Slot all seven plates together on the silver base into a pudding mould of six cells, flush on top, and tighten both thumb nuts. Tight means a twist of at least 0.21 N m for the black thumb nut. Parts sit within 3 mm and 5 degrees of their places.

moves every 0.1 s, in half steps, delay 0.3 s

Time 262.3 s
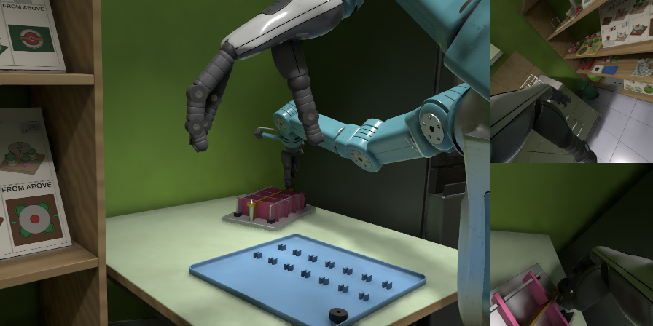C511 R535585615499600500532500595023t515520625i515573626m506543573e572546533 L503521371501600500595499530096t515512623i521394624m504394625e555511324

R500472500
R500486500
R500496500
hold
hold
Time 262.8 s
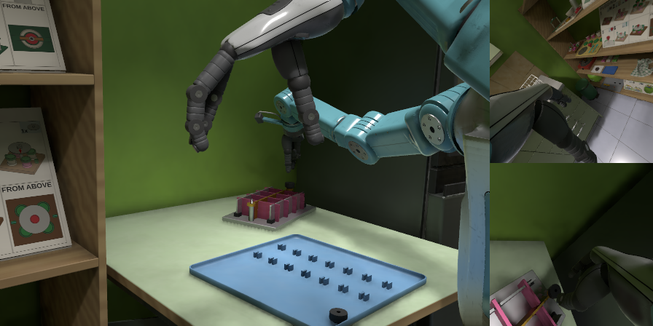C511 R535574615499600500531500595023t515520624i515574626m506544574e572542534 L503521371501600500595499530096t515512623i521394624m504394625e555511324

B499500503
B495499515
B489498532
B484497547
B481497557
B481497559
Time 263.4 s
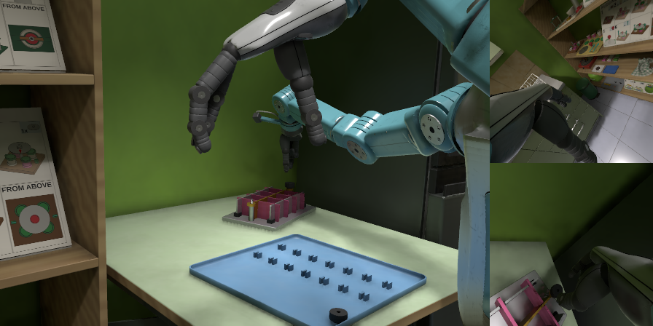C511 R532574614499600500530500595023t515520624i515574626m506544574e570542534 L504521369501600500595499532096t515512623i521394624m504394625e557511323

B483497552
B487498540
B492499523
hold
hold
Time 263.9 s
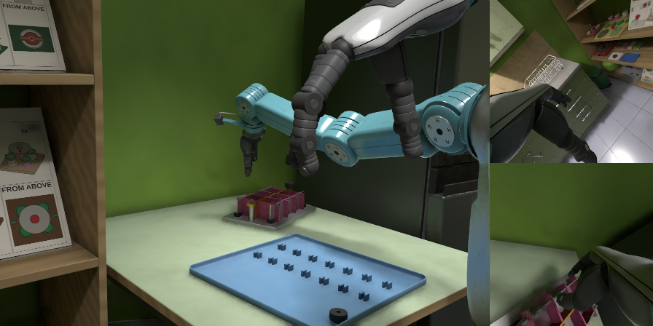C511 R502574594500600500510500600023t515520624i515574626m506544574e555542524 L525521349501600500586499551096t515512623i521394624m504394625e586511314

hold
hold
hold
hold
R502502490500490500500
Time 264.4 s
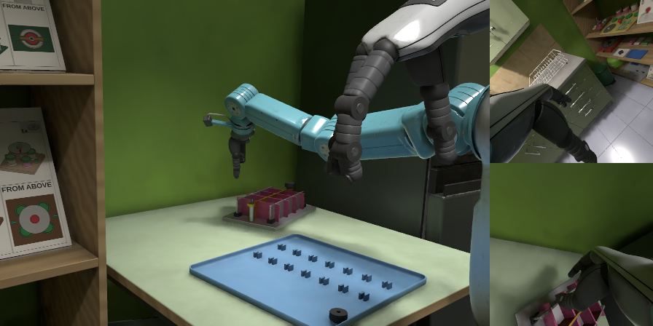C511 R497574590499600500506500600023t515520624i515574626m506544574e553542521 L529521346501600500584499554096t515512623i521394624m504394625e591511313

R505506481500480500500
R511510465500464500500
R514512452500448500500
R519512444500440500500
R520514441497436499500
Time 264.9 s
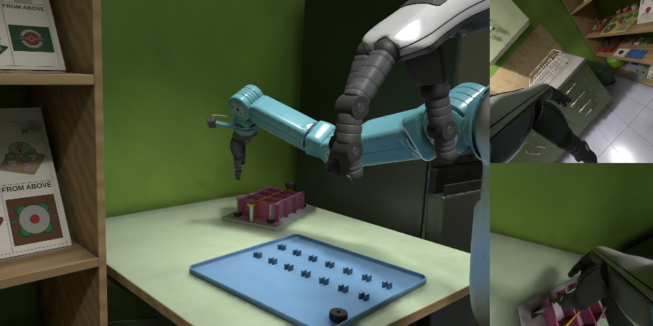C511 R497575588499600500499500600023t515520624i515574626m506544574e556546522 L529521346501600500584499554096t515512623i521394624m504394625e591511313

R519514439497434499500
R519512439497434499500e556534493
R519508439498434501500
R517504440498434501500
R517502438499434498500
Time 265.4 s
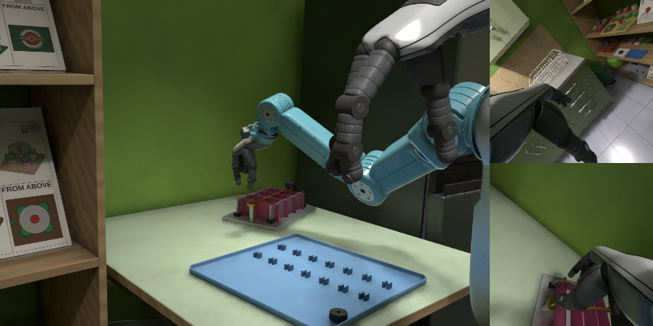C511 R502578571499600500442500582023t515520624i515574626m506544574e572562520 L529521346501600500584499554096t515512623i521394624m504394625e591511313

R517502438499434498500
R517500438498434501500
R517500440497434499500
R519500439497434499500
R519500437497434499500
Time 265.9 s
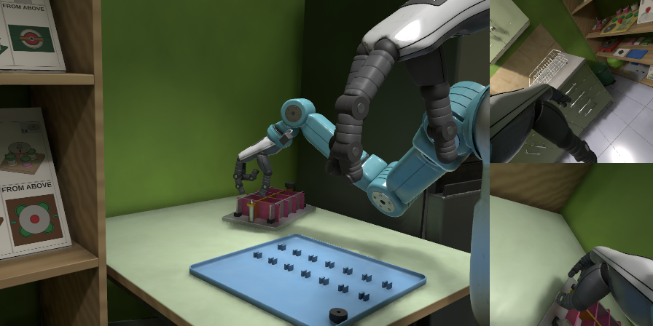C511 R507579557500600501408500540023t515520624i515574626m506544574e583568518 L529521346501600500584499554096t515512623i521394624m504394625e591511313

R517500438497434499500
R517500438497434499500
R517500440498434501500e507486510
R517500440498434501500e512474519
R517500438497434499500e515464524
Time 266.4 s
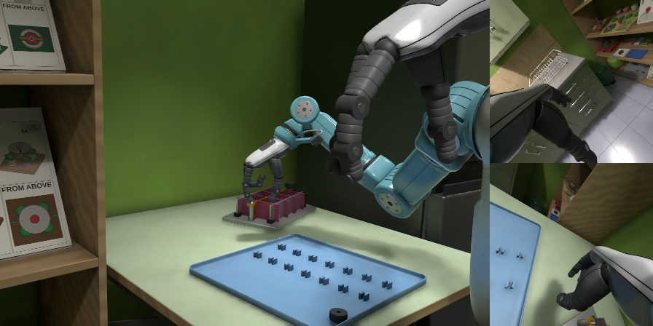C511 R512579539500600500403500475023t515520624i515574626m506544574e587568518 L529521346501600500584499554096t515512623i521394624m504394625e591511313

R517500438497434499500e513460525
R517500438499434498500e503460523
R519500437499434498500e499458522
R517500438497434499500e491462519
R517500440497434499500e486462517
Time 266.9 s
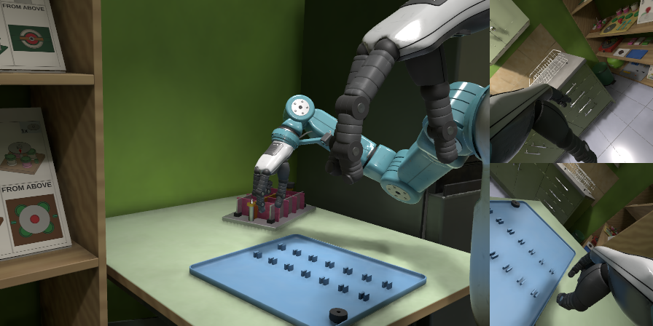C511 R516579524500600500430500428023t515520624i515574626m506544574e590562522 L529521346501600500584499554096t515512623i521394624m504394625e591511313

R517500440497436499500e477470512
R519500439499436498500e468478507
R517500440500436500500e469472509
R517500440500436500500e465462511
R519500439497436499500e461470506
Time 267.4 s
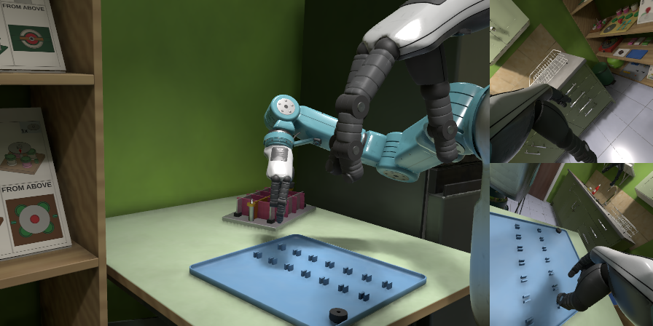C511 R521579506500600500490500400023t515520624i515574626m506544574e587552527 L529521346501600500584499554096t515512623i521394624m504394625e591511313

R519500437497434499500
R517500438500436500500
R517500440500436500500
R517500440499436498500
R517498440499436498500
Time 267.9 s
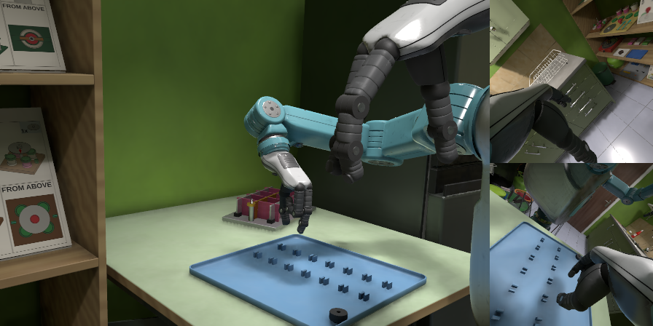C511 R526579489500600500549500413023t515520624i515574626m506544574e577545529 L529521346501600500584499554096t515512623i521394624m504394625e591511313

R517498440498436501500e435460485
R519500439498436501500
R519502439500436500500
R517500440500436500500
R517498440497436499500
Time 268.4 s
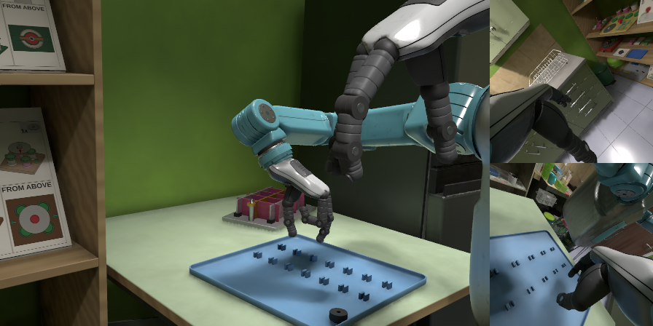C511 R531579473500600500590500456023t515520624i515574626m506544574e561537526 L529521346501600500584499554096t515512623i521394624m504394625e591511313

R517498440497436499500
R517500440500436500500
R519500439500436500500
R519500439497438499500e431448408
R518502442497440499500e443454400
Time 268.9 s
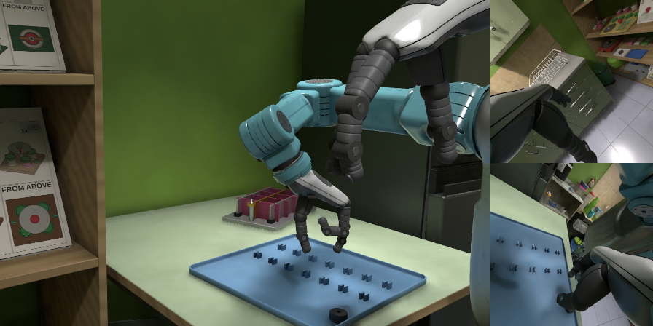C511 R535579456500600501599500515023t515520624i515574626m506544574e539522514 L529521346501600500584499554096t515512623i521394624m504394625e592511313

R513514451498448501500e456462408
R508530464500462500500e466478423
R505546481499480498500e479496448
R503556492497492499500e487500464
R502546499498498501500e491502475
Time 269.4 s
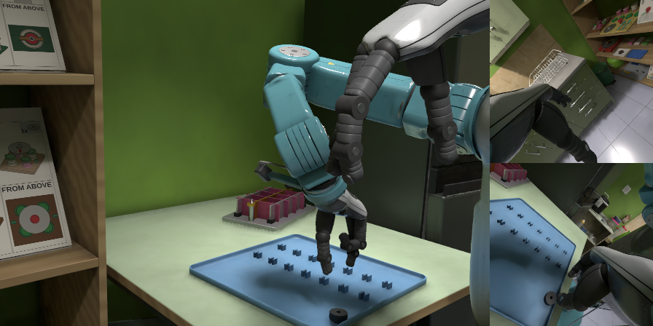C511 R540581441500600501577500564023t515520624i515574626m506544574e521508489 L529521346501600500584499554096t515512623i521394624m504394625e591511313

R501530502
R498514501
hold
hold
hold
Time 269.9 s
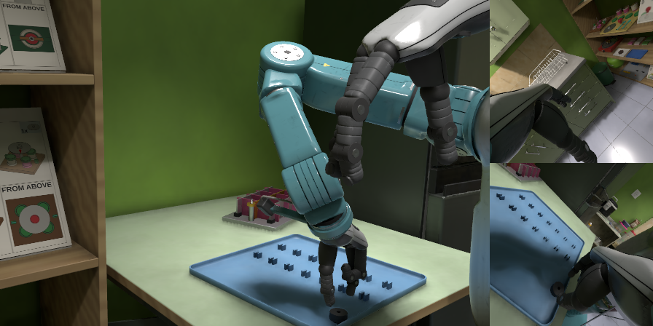C511 R540593440500600500573500569023t515520624i515574626m506544574e517508479 L529521346501600500584499554096t515512623i521394624m504394625e591512313

R499508498
R500516500e497496484
R500526500e496496480
R500530500e495504483
R502528499e494508487
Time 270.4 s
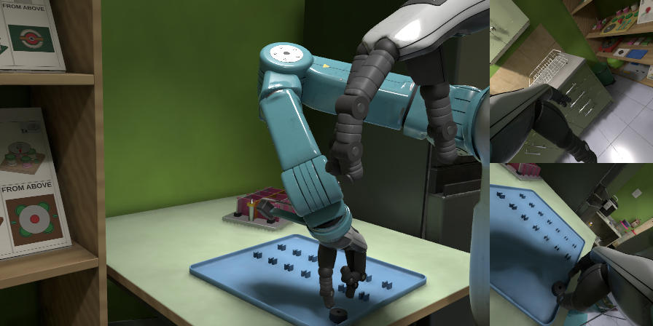C511 R540593440500600500573500568023t515520624i515574626m506544574e517509479 L529521346501600500584499554096t515512623i521394624m504394625e591512313

R500520500
R500510500
hold
hold
hold
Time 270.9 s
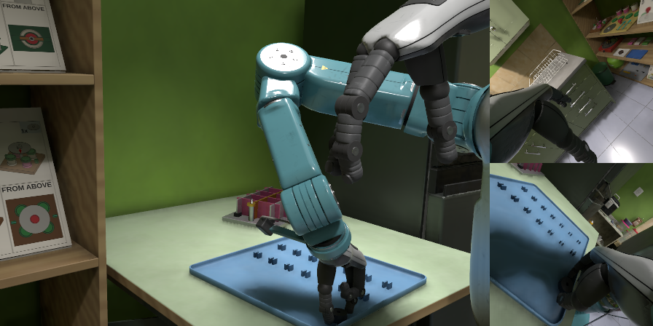C511 R540600440500600500573500568023t515520624i515574626m506544574e516509475 L529521346501600500584499554096t515512623i521394624m504394625e592511313

Rt500504500i500494500
hold
Rt500504500i500494499
Rt500504500i500494499
Ri500495500
Rt500504500
Rt500502500i500499500
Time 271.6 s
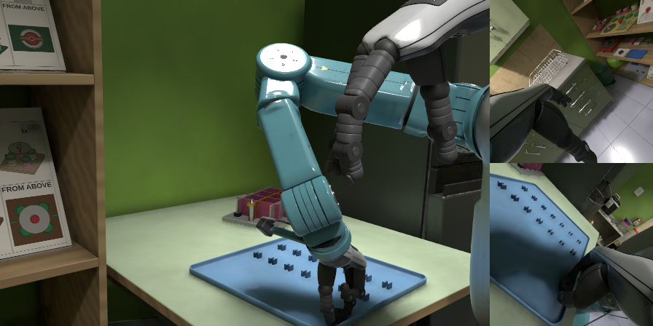C511 R540600440500600500573500568017t515524624i516568626m506544574e516510475 L529521346501600500584499554096t515512623i521394624m504394625e592511313

Rt501506499i501495498m500500498
Rt501511497i501490496m500500497
Rt501512497i501489497m500500497
R500494500t501513497i501488497m500500497
R500482500m500500497
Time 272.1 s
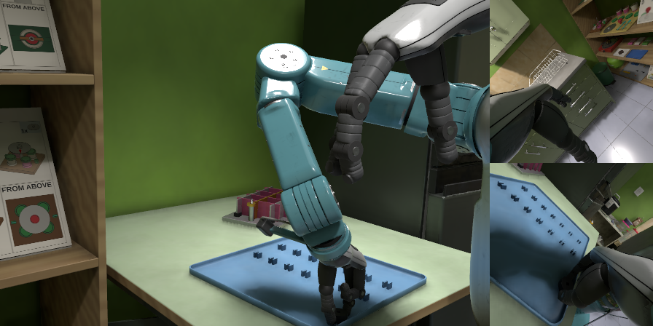C511 R540600440500600500573500568014t515526625i516565626m506544574e516510475 L529521346501600500584499554096t515512623i521394624m504394625e592511313

R500464500m500500497
R500442500m500500497
R501430502500502500500
R502426504500504500500m500500497
R501436513500514500500
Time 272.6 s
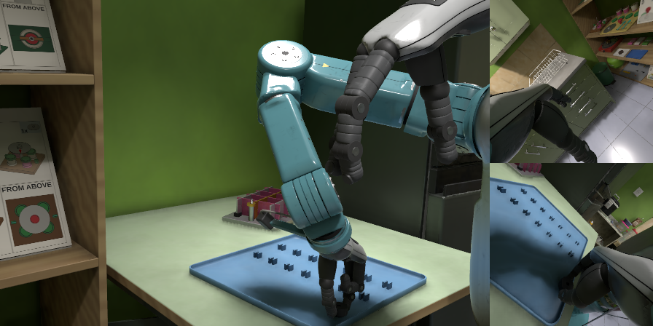C511 R540596440500600500573500568011t515527624i515564625m506544569e517508476 L529521346501600500584499554096t515512623i521394624m504394625e592511313

R499456527502530499500m500500497
R499476542502546499500
R497490554500556500500
R499498562500562500500m500501499
R500502561500564500500
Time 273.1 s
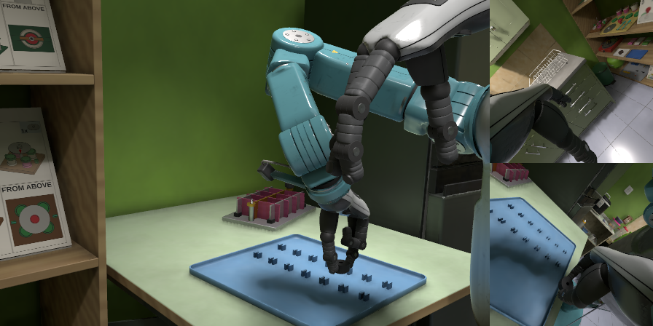C511 R540579443500600500580500559011t515527624i515564625m506544565e523502488 L529521346501600500584499554096t515512623i521394624m504394625e592511313

R500502561502564499500
R497502563502564499500e602652569
R493502564502564499500e604622548
R493502569502566499500e601570537
R493500569504566498500e592530532
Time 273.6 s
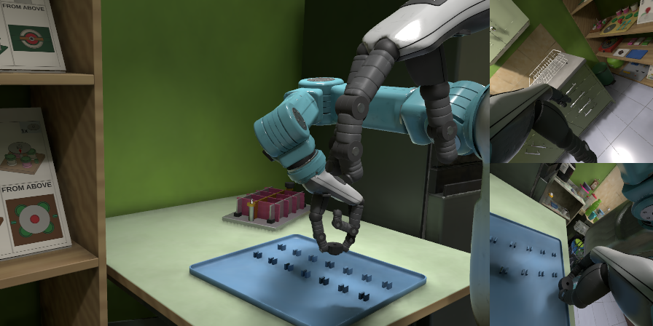C511 R540578457500600499599500513012t515527624i515564625m506545563e542526517 L529521346501600500584499554096t515512623i521394624m504394625e592511313

R491500569504564498500e590506531
R487500571503564501500e583490525
R484500574503564501500e580498518
R483500575503564501500e569512507
R481500576502564499500e557516501
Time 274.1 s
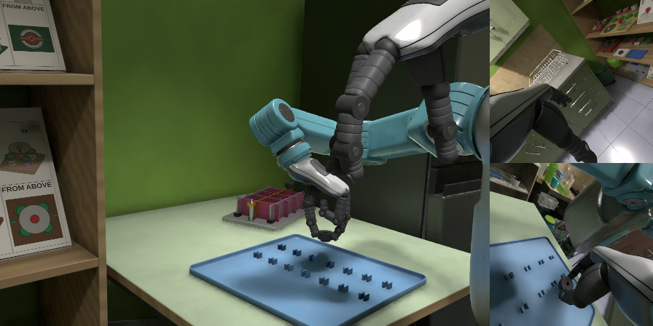C511 R539578474501600499589499454012t515527624i515564625m506545563e569545527 L529521346501600500584499554096t515512623i521394624m504394625e591511313

R479500577502564499500e550510500
R479500577502564499500
R478500579503564501500
R474500581503564501500
R471500583500564500500
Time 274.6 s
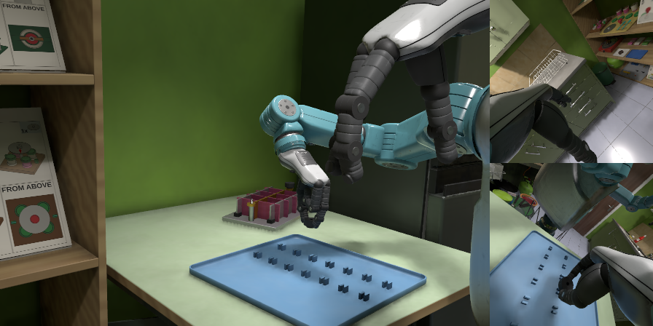C511 R534578496500600499542499409012t515527624i515564625m506545563e587546529 L529521346501600500584499554096t515512623i521394624m504394625e592511313

R468502586500564500500
R467502589503564501500e510492502
R466500587503564501500e501496502
R464498588503564501500e494500501
R461500591503564501500e487498501
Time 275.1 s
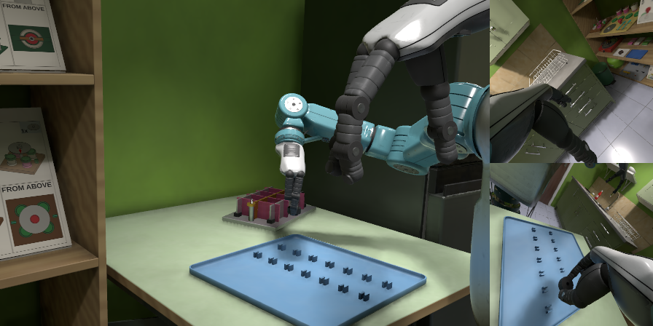C511 R527578519501600499482499402012t515527624i515564625m506545563e593548528 L529521346501600500584499554096t515512623i521394624m504394625e592511313

R459500592503564501500
R458500593503564501500
R456500594503564501500
R456500594502564499500
R460504583503558501500
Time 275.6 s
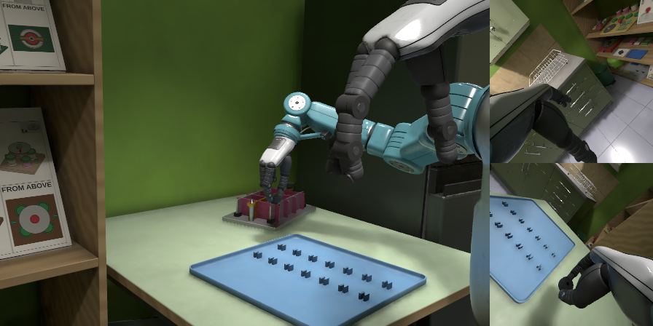C511 R518579543500600499430499429012t515527624i515564625m506545563e591547529 L529521346501600500584499554096t515512623i521394624m504394625e591511313

R469510564504546500500
R479514542504530500500
R487514521503514501500
R493510505
hold
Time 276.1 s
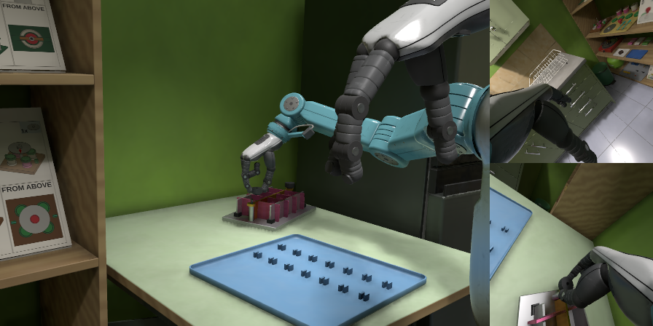C511 R509580566500600499403500475012t515527624i515564625m506545563e583543530 L529521346501600500584499554096t515512623i521394624m504394625e591511313

hold
hold
R498502501
R496504502
R496504502
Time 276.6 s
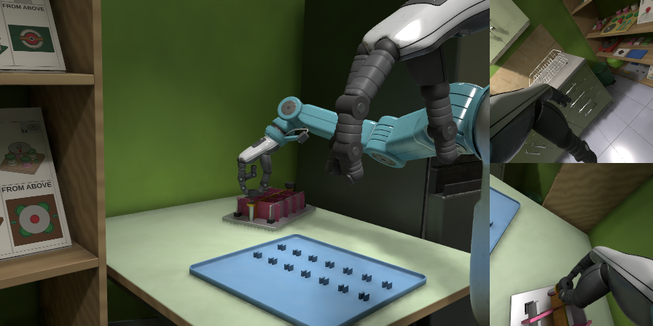C511 R507582569500600500402500481012t515527624i515564625m506545563e582544530 L529521346501600500584499554096t515512623i521394624m504394625e591511313

R496504500
R496506500
R498508501
R500510500
R500510500
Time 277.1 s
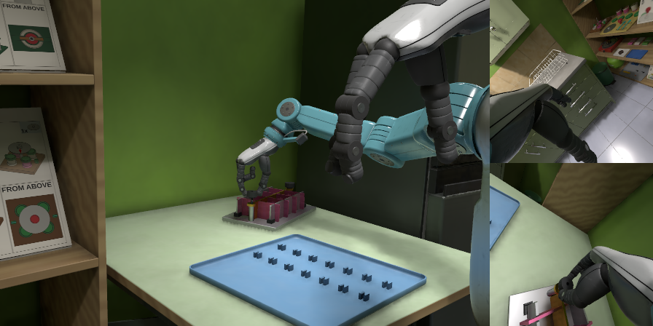C511 R506583569500600500402500481012t515527624i515564625m506545563e581544529 L529521346501600500584499554096t515512623i521394624m504394625e591511313

R500512500
R500500500
hold
hold
hold
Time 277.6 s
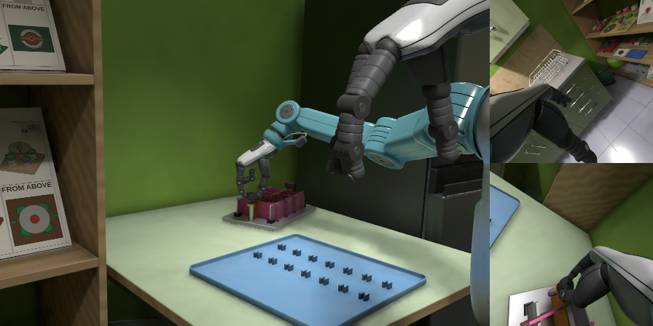C511 R506585569500600500402500481012t515527624i515564625m506545563e581545529 L529521346501600500584499554096t515512623i521394624m504394625e591511313

hold
hold
hold
R501504502
R501508502
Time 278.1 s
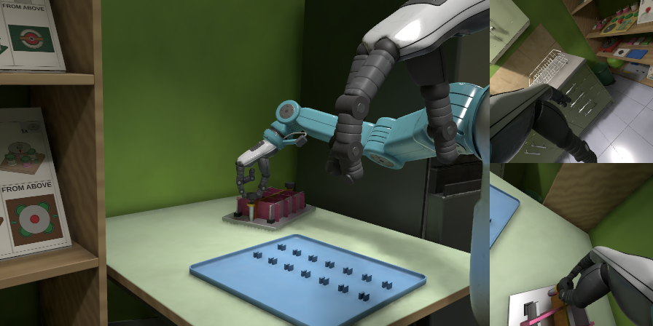C511 R506584569500600500402500481012t515527624i515564625m506545563e581544529 L529521346501600500584499554096t515512623i521394624m504394625e591511313

R501512502
R501510502500502500500
hold
hold
Rt500512497i502490497
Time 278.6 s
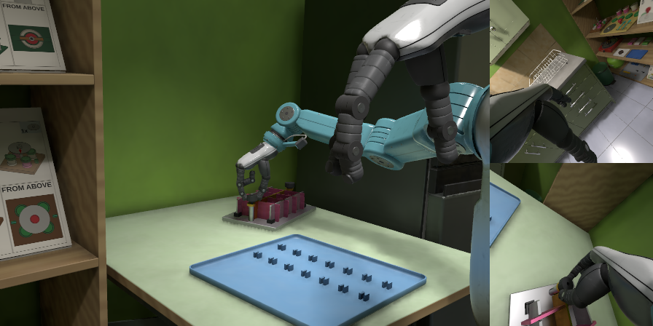C511 R506586569500600500402500481012t515527624i515563625m506545563e581545529 L529521346501600500584499554096t515512623i521394624m504394625e591511313

Rt500505499i501496499
Rt500499500i500501500
Rt500499500
Rt500498500i499502500
Rt500498500i500502500
Rt500497500i500503500
Ri500503500m500500501
Rt500499500i500503500m500499505
Rm500500506
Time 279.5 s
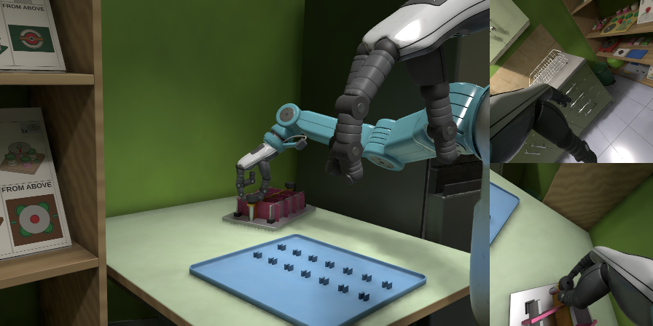C511 R506586569500600500402500482016t515524624i515566625m506545563e581545529 L529521346501600500584499554096t515512623i521394624m504394625e591511313

Rm500500506
R501500497m500499506
R500500496
R500500496m500499503
Rm500500502
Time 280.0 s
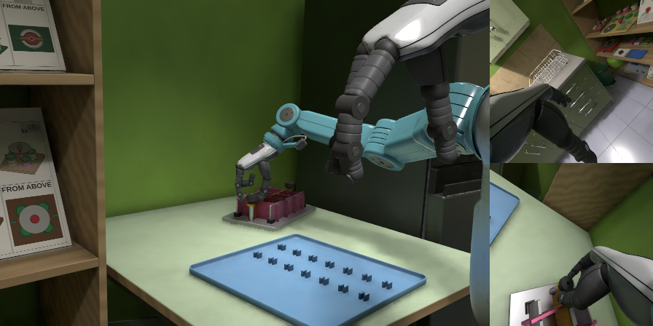C511 R506586569500600500402500482019t515523624i515570625m506544569e581545529 L529521346501600500584499554096t515512623i521394624m504394625e591511313

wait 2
Rt500504500i500497500
Rt500505500i500496500
Rt500505500i500496500
Rt500499500i500496500
R500500500t500499500i500496500
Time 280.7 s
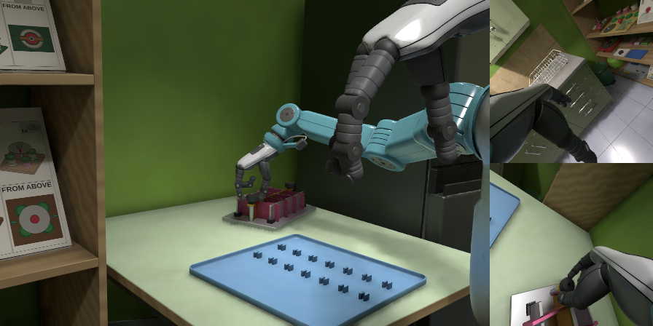C511 R506586569500600500402500482018t515524624i515570625m507543574e582546529 L529521346501600500584499554096t515512623i521394624m504394625e591511313

Ri500496500
Rt500503500i500499500
Rt501507499i501495499m500500499
Rt501509498i501493498m500500497
hold
Rt500509498i501491498m500500497
Rm500500497
Rm500500497
